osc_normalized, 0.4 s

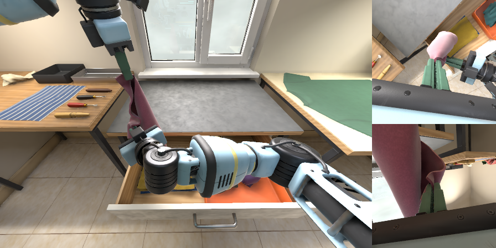R 525 170 315, 77 58 -27, -62 78 -10, 3. L 574 157 485, 19 4 -98, -82 -55 -18, 3. Base. Head 0 43. Camera 241 0 612, 73 0 -68, 0 -100 0

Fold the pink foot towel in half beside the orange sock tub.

[-0.054, -0.069, 0.038, -0.107, 0.038, 0.068, 0.99, -0.041, 0.009, -0.030, -0.150, 0.064, 0.342, 1.00, 0.000, 0.000, 0.000, 0.000, 0.000]
